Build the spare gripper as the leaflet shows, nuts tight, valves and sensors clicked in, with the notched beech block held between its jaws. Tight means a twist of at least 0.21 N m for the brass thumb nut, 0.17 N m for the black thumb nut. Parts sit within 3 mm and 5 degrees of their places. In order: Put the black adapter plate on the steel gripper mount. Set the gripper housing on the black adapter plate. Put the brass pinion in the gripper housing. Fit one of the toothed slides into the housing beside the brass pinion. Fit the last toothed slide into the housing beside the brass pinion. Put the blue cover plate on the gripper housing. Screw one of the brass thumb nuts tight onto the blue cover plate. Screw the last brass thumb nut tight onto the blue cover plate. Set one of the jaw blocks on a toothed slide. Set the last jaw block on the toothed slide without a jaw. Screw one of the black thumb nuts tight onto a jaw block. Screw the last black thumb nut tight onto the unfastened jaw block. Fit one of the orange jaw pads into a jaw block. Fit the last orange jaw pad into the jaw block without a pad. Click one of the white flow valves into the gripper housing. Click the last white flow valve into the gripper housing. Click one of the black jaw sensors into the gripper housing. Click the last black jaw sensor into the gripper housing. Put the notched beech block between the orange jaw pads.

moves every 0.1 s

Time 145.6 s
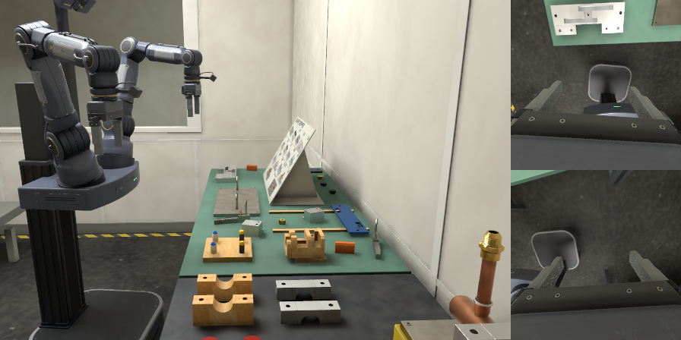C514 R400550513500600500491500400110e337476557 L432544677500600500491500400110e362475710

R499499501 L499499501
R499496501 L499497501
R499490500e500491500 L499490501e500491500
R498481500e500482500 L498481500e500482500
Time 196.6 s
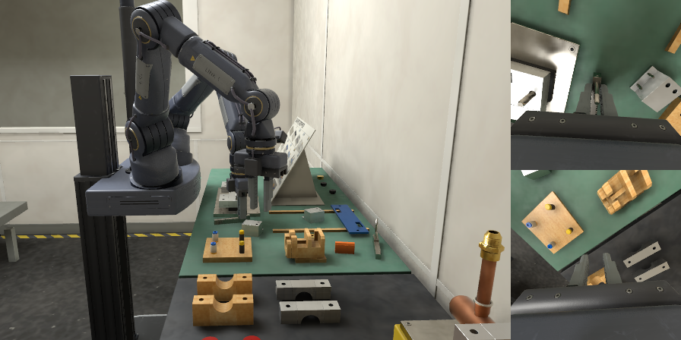C514 R500575465500600500588500452023e440473492 L487608541500600500525500403013e468493592

L499476501
L499460502500499500500
L498452508500496500500
L495454523500486500500
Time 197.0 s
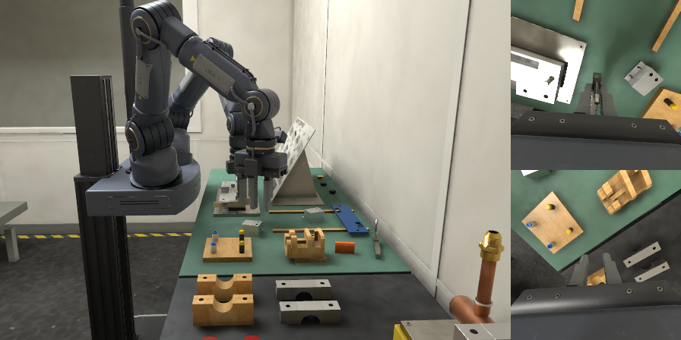C514 R500575465500600500588500452023e440473492 L487592543500600500529500404013e464485597

L492465540500475500500
L491482552500468500500e484471533
Re499502496 L490494556500465500500
L490501558500464500500
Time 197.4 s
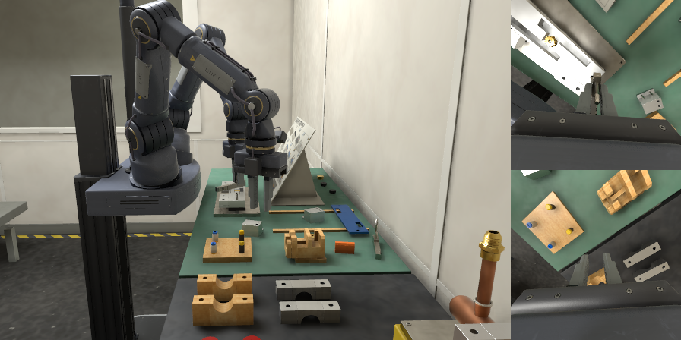C514 R500575465500600500588500452023e440473491 L484586561500600500563500423013e457472611

L490501557500465500500
L490501559501464500500
L490501558500465500500
L490502556500466500500
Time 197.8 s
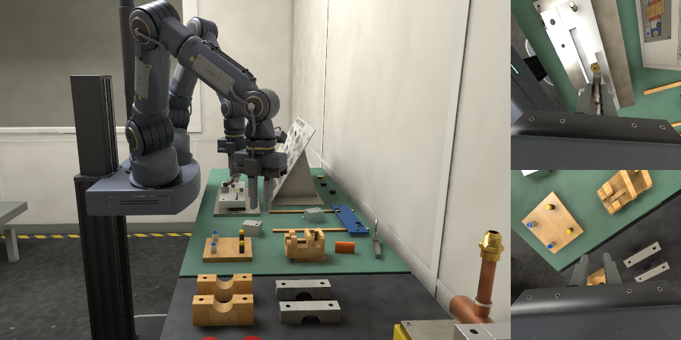C514 R500575465500600500588500452023e440473491 L480587585501600500593499464013e450465621

L491503551500469500500
L492509541501475501500
L494516530501482500500
R499499500 L497519517500490500500
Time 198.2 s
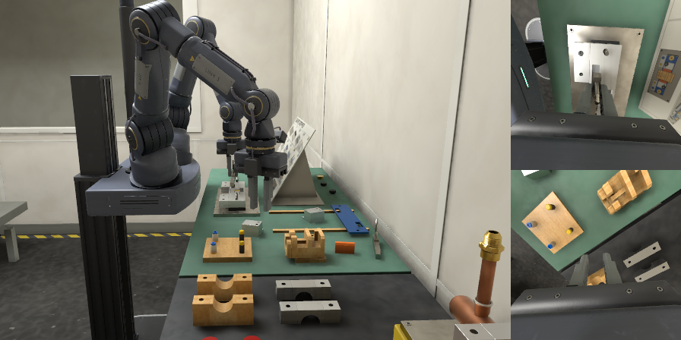C514 R500575465500600500588500452023e440473491 L477592603500600501600500502013e448464625

L498516506
L499509502
L499502501500500500500
hold
hold
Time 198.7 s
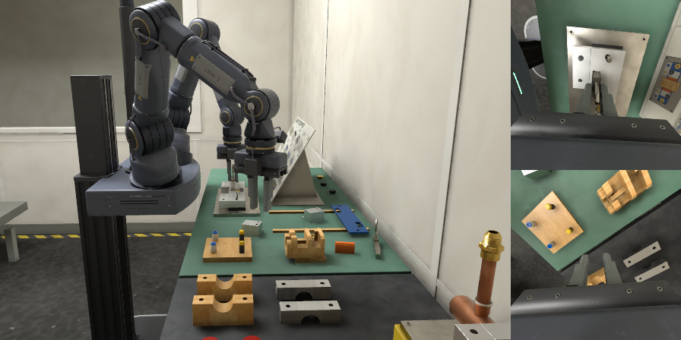C514 R500575465500600500588500452023e440473491 L477596603500600500600500503013e451465623

hold
L499500501
L498502501
L498504501
L499504500
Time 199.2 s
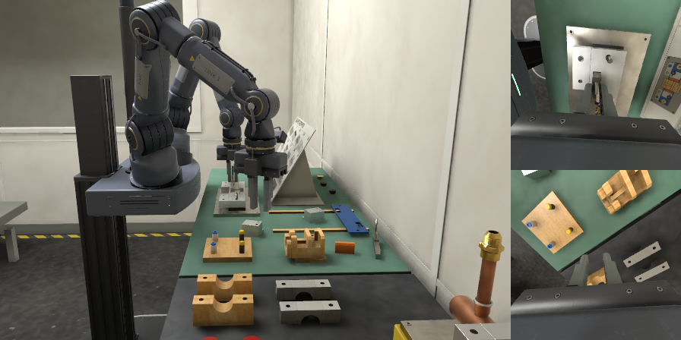C514 R500575465500600500588500452023e440473491 L477597603500600500600500503013e452466622

L499504501
L499505501
L499505501
L499504501
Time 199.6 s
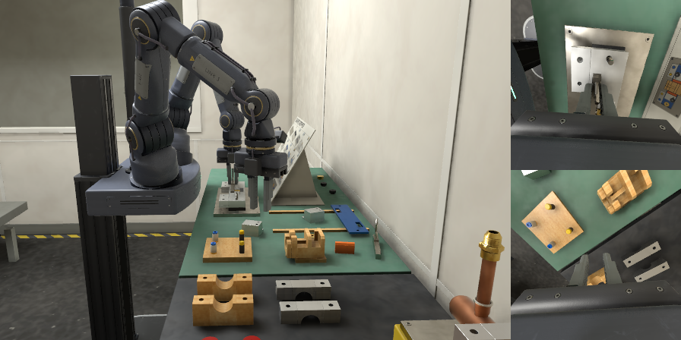C514 R500575465500600500588500452023e440473491 L477599603500600500600500503013e454467620

L499504501
L499505501
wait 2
L499499501
hold
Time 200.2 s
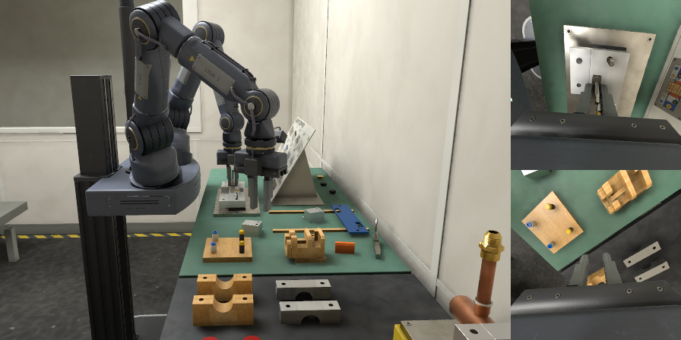C514 R500575465500600500588500452023e440473491 L477601603500600500600500503013e455468619

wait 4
L499500500500500500515
L499500500500500500512
hold
hold
hold
L499500501
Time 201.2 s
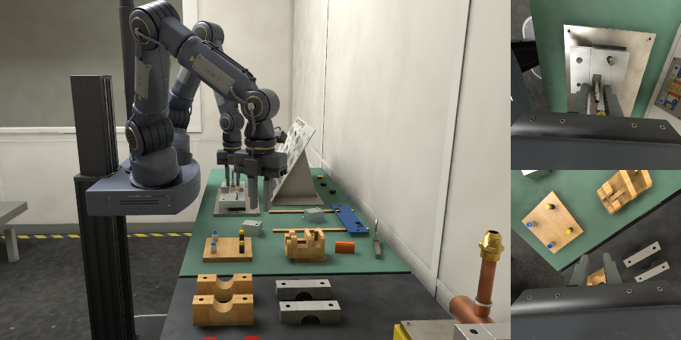C514 R500575465500600500588500452023e440473491 L477601603500600500600500503025e455468619

hold
hold
R509501506500499500500 L499487501
R521503511500498500500 L499472502
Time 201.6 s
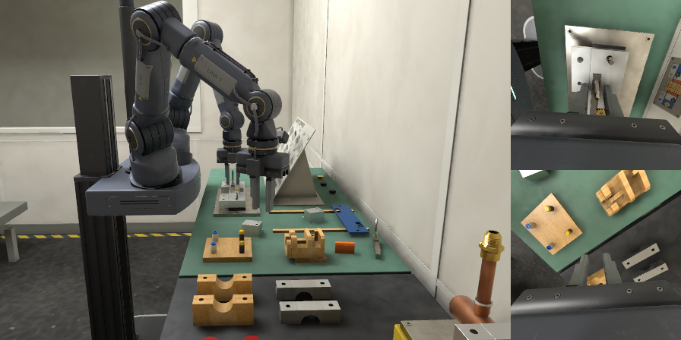C514 R501575465500600500588500453023e441473491 L477599603500600500600500503025e454467620

R536505518500496500500 L500454503
R546507523500494500500 L502445508
R552509526500494500500 L510450524
R555509527499494500540 L519464542
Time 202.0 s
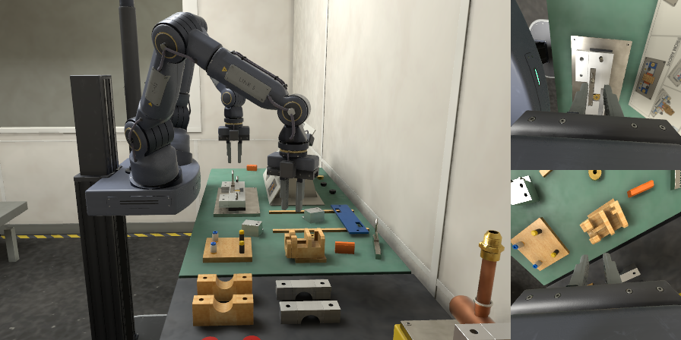C514 R522579474500600501591501460023e453480488 L479578610500600500600500503025e439460636

R558510529499493499540 L525480557
R557509528500493499540 L527493562
R556510527500494499540 L527499564
R557509527500494499540 L528500565
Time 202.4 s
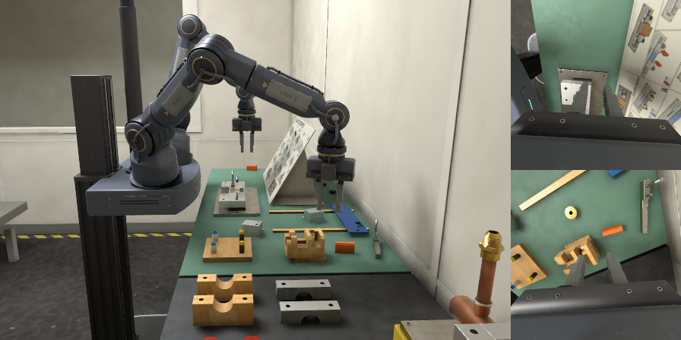C514 R543583484500600500595500467034e471492491 L489575631500600500600500503025e437460649

R555509527500494499534 L528500565
R551508525500494500500 L526500561
R544508522500495500500 L523500554
R537507518499496499500 L519500544
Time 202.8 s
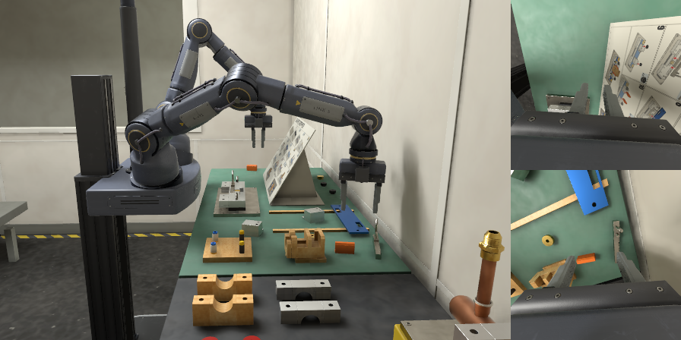C514 R566587496499600501597501476068e489508500 L501575658499600500600501503025e443462654

R526504512499497499500 L514500532
R517502508500498499500 L509499522
R508500504500499499500 L504499511
R503500502
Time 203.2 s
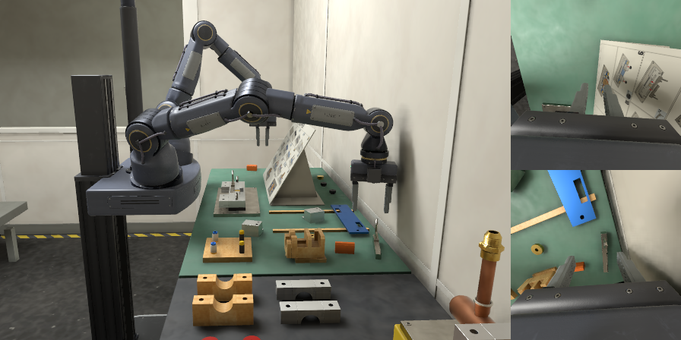C514 R573588499500600500598500479068e495517506 L505575665500600500600500503025e446464656

L499500500
hold
hold
hold
R498498499
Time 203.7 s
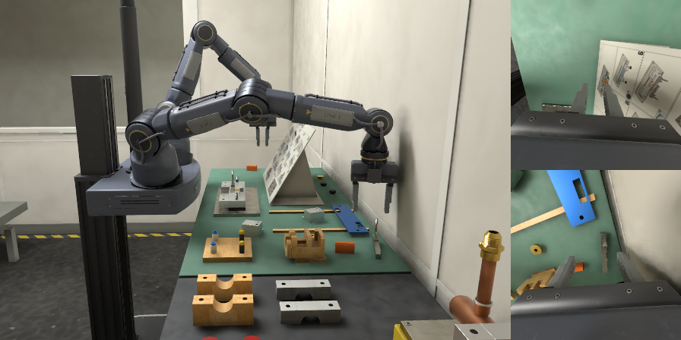C514 R573588499500600500598500479068e495517506 L505575665500600500600500503025e446464656

hold
hold
hold
R498510500
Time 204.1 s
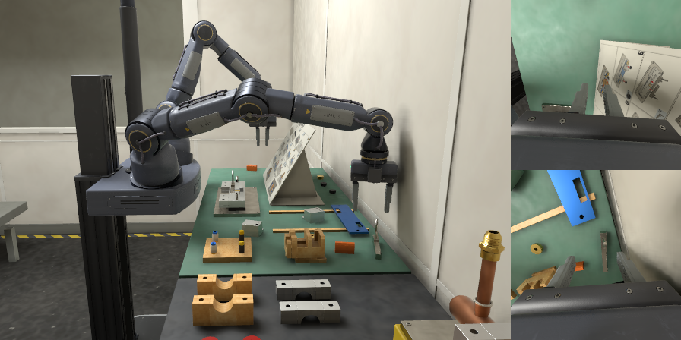C514 R573588498500600500598500479068e495517506 L505575665500600500600500503025e446464656

R497520500
R497526500
R498525500
R498527500
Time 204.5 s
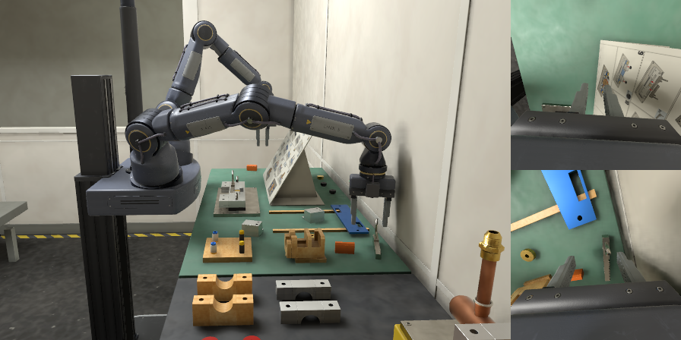C514 R572599498500600500598500479068e496521505 L505575665500600500600500503025e446464656

R498525500
R498522501
R499518501
R499510500
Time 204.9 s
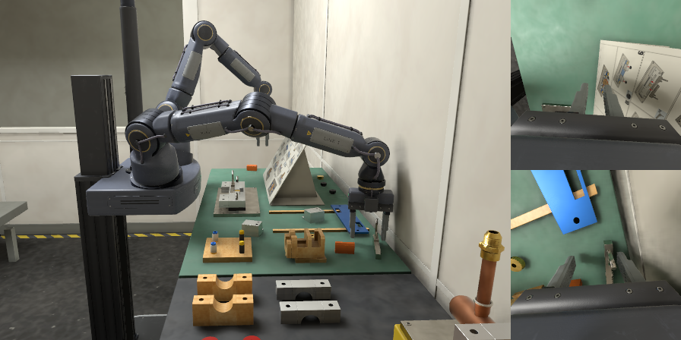C514 R572608498500600500598500479068e497525505 L505575665500600500600500503025e446464656

hold
R499498500500500500500
hold
hold
hold
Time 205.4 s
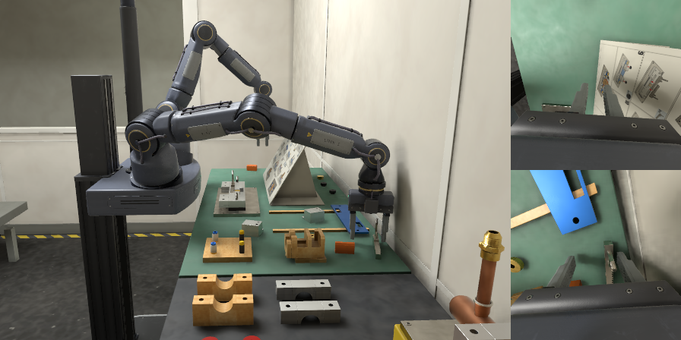C514 R572608498500600500598500479068e497526505 L505575665500600500600500503025e446464656

hold
R499499500500500500460
R499499500500500500460
R499499501500500500460
R499499501500500500460
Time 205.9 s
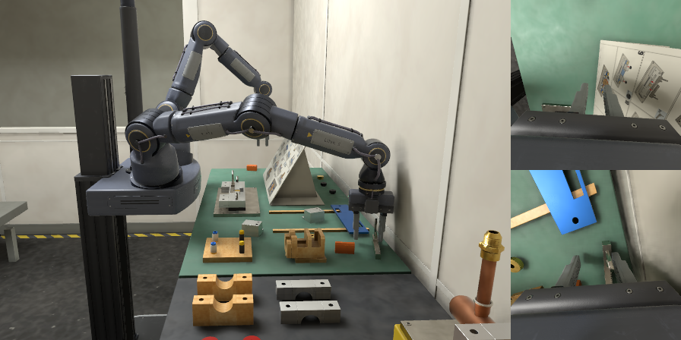C514 R572608498500600500598500479044e497526505 L505575665500600500600500503025e446464656

R498499501500500500460
R498499500500500500463
hold
hold
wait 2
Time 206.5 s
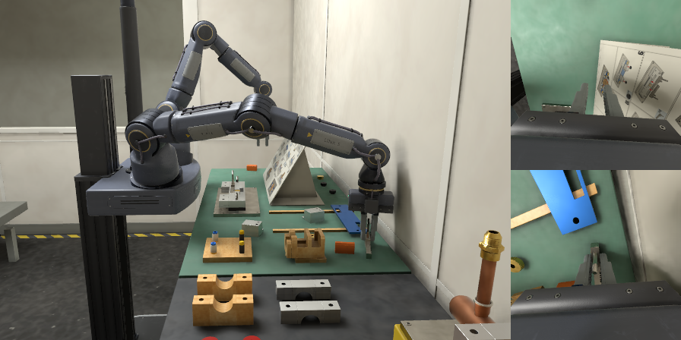C514 R572608498500600500598500479012e497526505 L505575665500600500600500503025e446464656

R499487501
R497474503500502500500
R488461511500511500500 L498499500
R476460520499521500500
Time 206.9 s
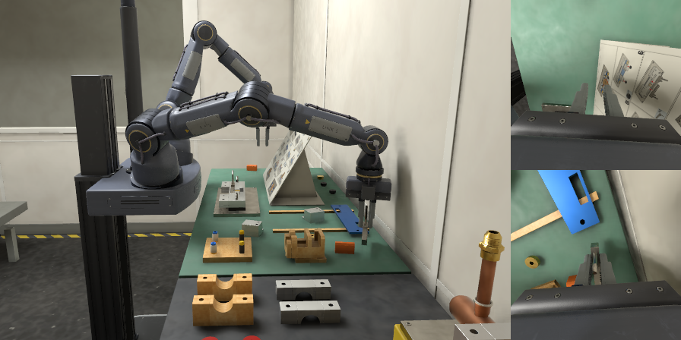C514 R570598501500600500595500469012e495519505 L505575665500600500600500503025e446464656

R467471528499530500500e478449496
R460486534500536500500e478454500
R458497537501539500500
R457498537500540500500
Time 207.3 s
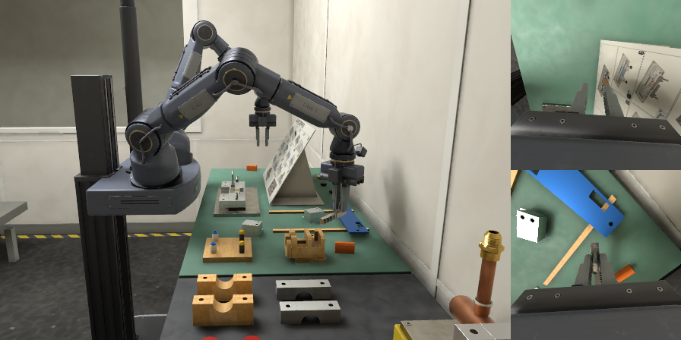C514 R554593514501600500568500427012e486498505 L505575665500600500600500503025e446464656

R458498536500539501500
R458499536500539501500
R459499536500539500500
R459499536500539500500
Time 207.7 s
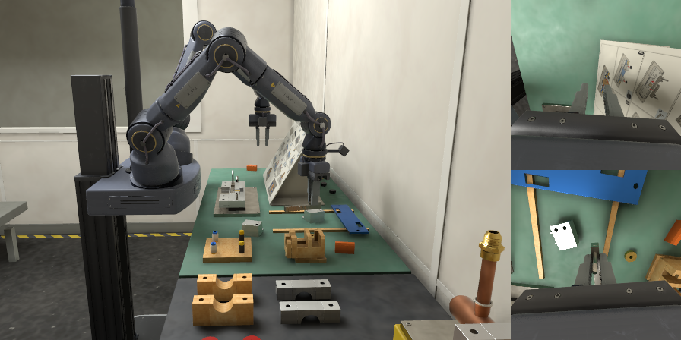C514 R537593529501600500519500402012e479485512 L505575665500600500600500503025e446464656

R458498536500539500500
R459499535501539501500
R458499536501539501500
R459499535500538501500
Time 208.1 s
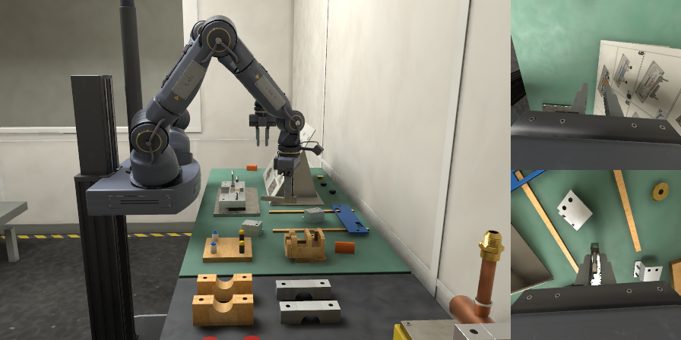C514 R523593542500600500472500404012e473476522 L505575665500600500600500503025e446464656

R458498536500539500500
R460498535500539500500
R459499535500539500500
R459499536500539500500
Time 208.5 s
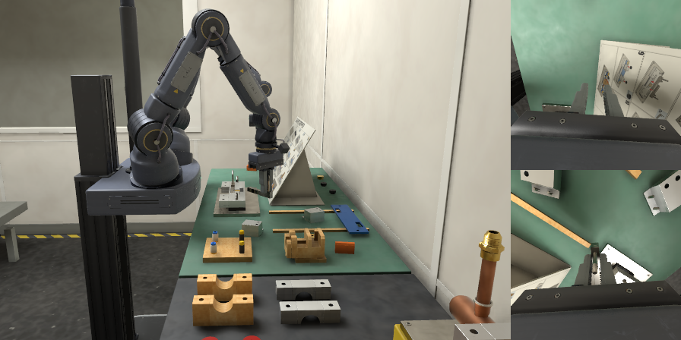C514 R504593559501600500421500439012e466470536 L505575665500600500600500503025e447464656

R460499534500538500500
R461499533500537501500
R466500529500532501500
R471501524501527500500
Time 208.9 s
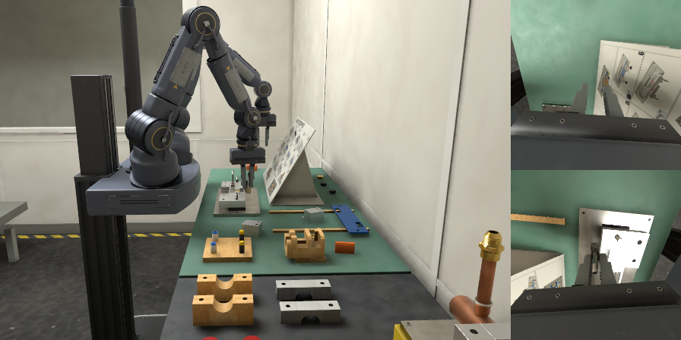C514 R490593572500600499402500483012e458466550 L505575666500600500600500503025e447464656

R481505515501518500500
R488509509500511500500
R495507503
hold
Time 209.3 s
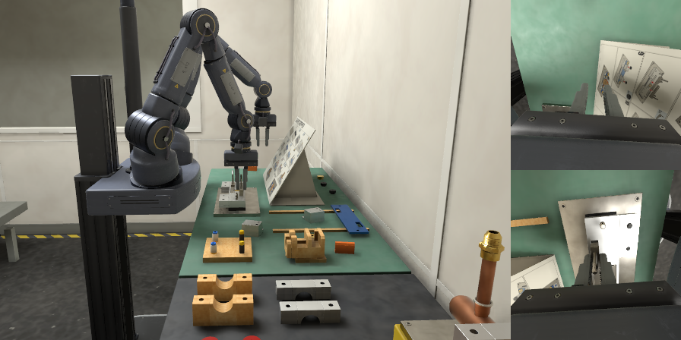C514 R485596575500600499400500497012e456467557 L505575666500600500600500503025e447464656

R499499499501500500500
hold
hold
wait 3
R500501499
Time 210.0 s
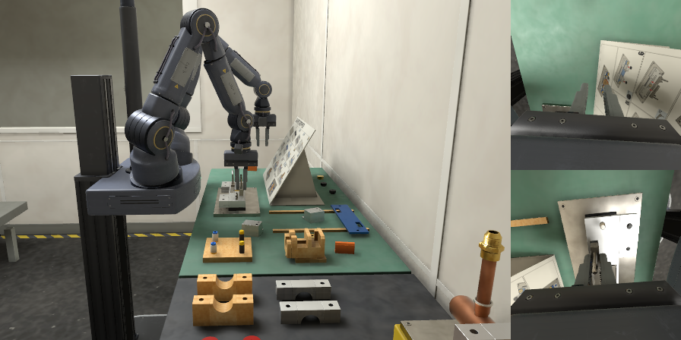C514 R485596575500600500400500497012e456467557 L505575666500600500600500503025e447464656

R500503499
R499504499
R499504500
R498504499
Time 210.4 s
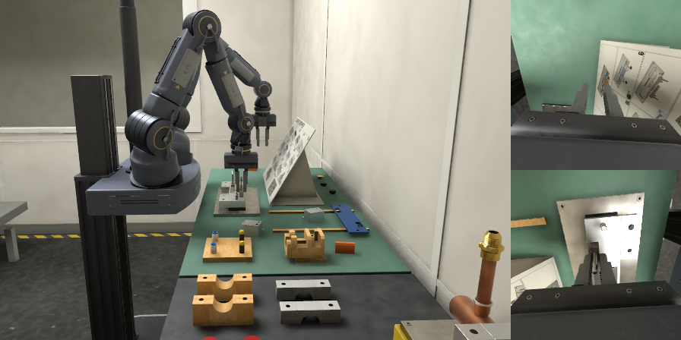C514 R486598575500600500400500497012e458468558 L505575666500600500600500503025e447464656

R499504499
R499504499
R499505500
R499505500
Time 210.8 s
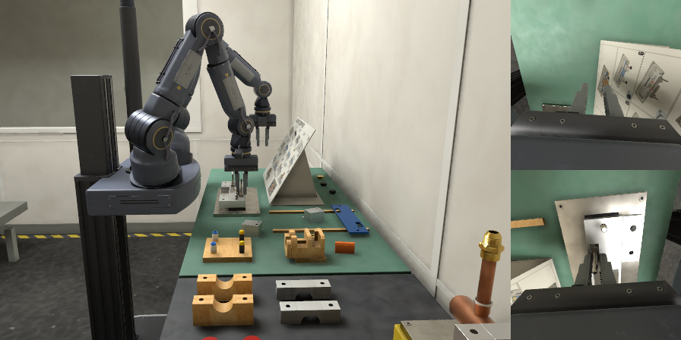C514 R485600575500600500400500497012e459469559 L505575666500600500600500503025e447464656

R499503500
hold
R499499499
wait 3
R499499500
hold
R499500500500500500514
R499500499500500500512
hold
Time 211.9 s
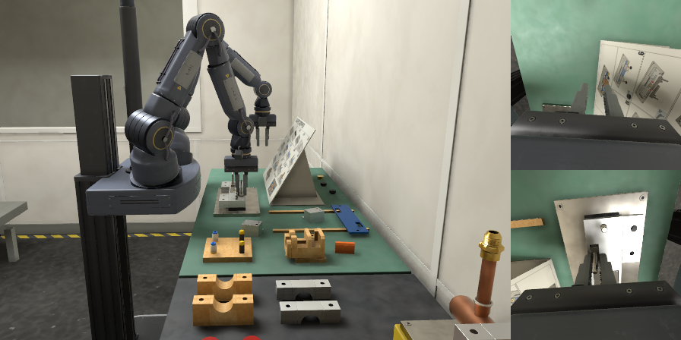C514 R485601575500600500400500497012e460469559 L505575666500600500600500503025e447464656

hold
hold
hold
hold
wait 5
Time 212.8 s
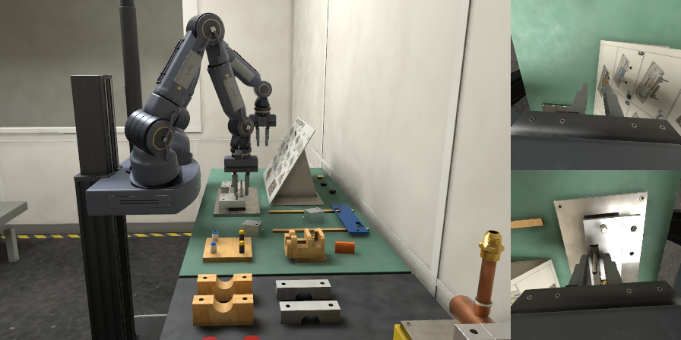C514 R485601575500600499400500497024e460470559 L505575666500600500600500503025e447464656

R499489499
R500475499
R500459499
R504450498
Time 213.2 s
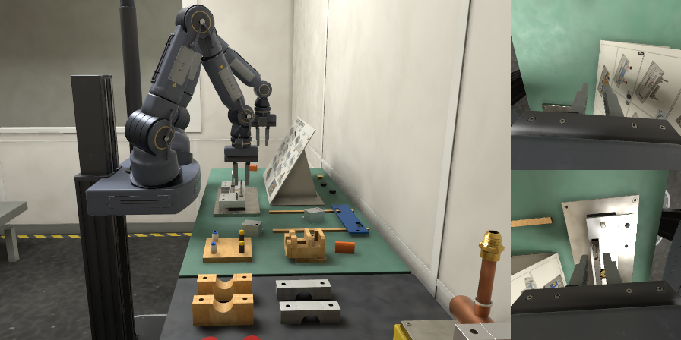C514 R486592575500600500400500497024e453465554 L505575666500600500600500503025e447464656

R518450492
R534460485
R548478479
R557490477
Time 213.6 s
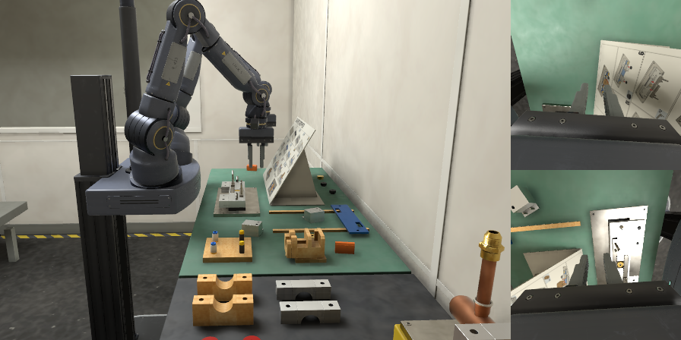C514 R501575569500600500400500497024e449462544 L505575665500600500600500503025e447464656

R560498476
R559500476
R558500476
R560500475500499499540
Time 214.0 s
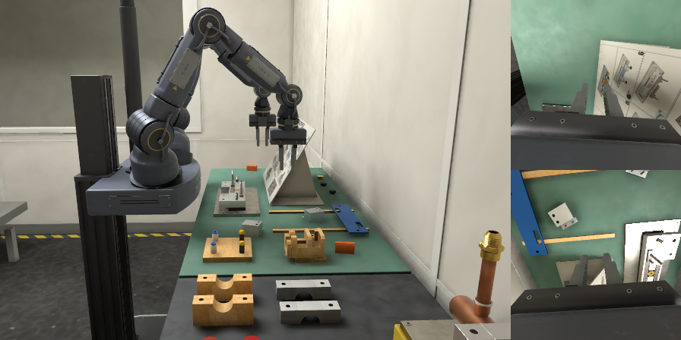C514 R526575559499600500400499497024e463468545 L505575665500600500600500503025e447464656

R560499475500499499540
R559499476500500499540
R558499477500500499540
R558501477500500499540
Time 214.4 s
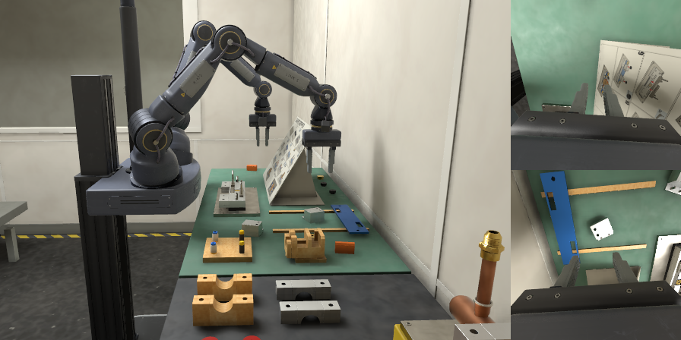C514 R547575551500600500400500496054e478480543 L505575665500600500600500503025e446464656

R557507477
R549515480
R533525486
R519531492
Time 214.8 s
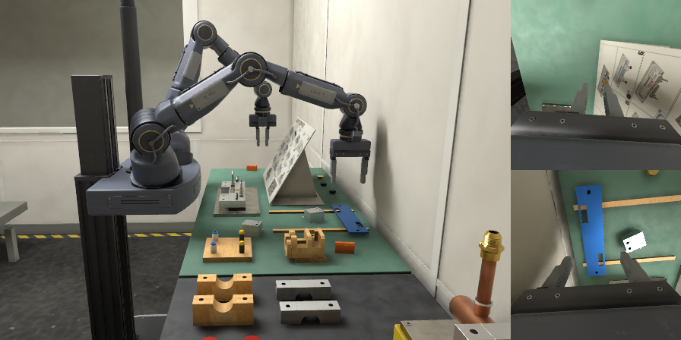C514 R568583542499600500400499496080e493497541 L505575665500600500600500503025e446464656

R507527498
R502520499
R499510500
hold
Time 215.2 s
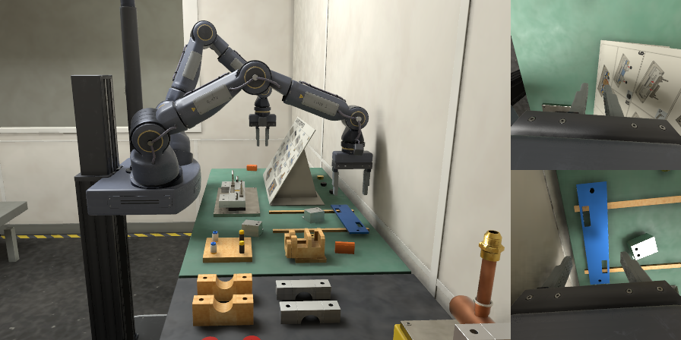C514 R569590542500600500400500496080e496503541 L505575665500600500600500503025e446464656

hold
R499499500
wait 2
R499508500
R499518500
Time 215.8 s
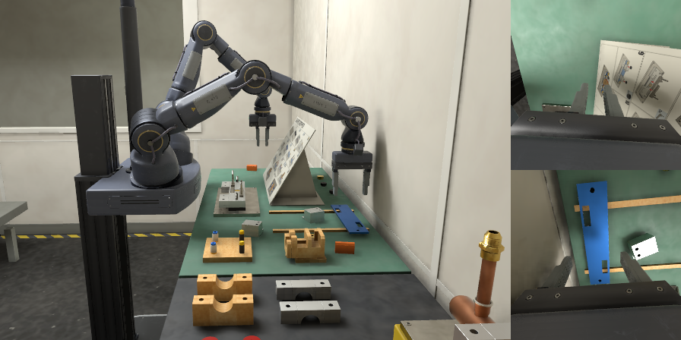C514 R570591542501600500400501496080e496503541 L505575665500600500600500503025e446464656

R498527500
R498530500501500500500
R498530500
R498527499
